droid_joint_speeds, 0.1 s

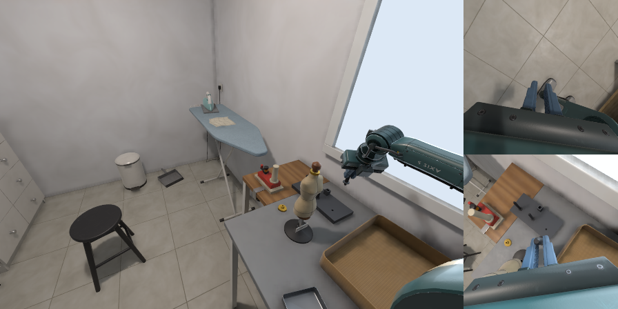R joints 32 82 -31 89 -114 68 39, 475 -595 1055, 40 -26 -88, -55 -84 0, 11. L joints -19 12 3 31 -89 12 -57, 61 353 487, 22 -1 -98, 49 -86 12, 15. Torso joints 498. Base. Camera 114 -29 1450, 81 -28 -51, -33 -95 0

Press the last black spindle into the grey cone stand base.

[-0.05, -0.47, -0.12, -0.65, -0.26, -0.39, -0.24, 1.00, 0.00, 0.00, 0.01, -0.01, 0.01, 0.00, -0.02, 0.86, 0.000, 0.003, 0.000, 0.00]
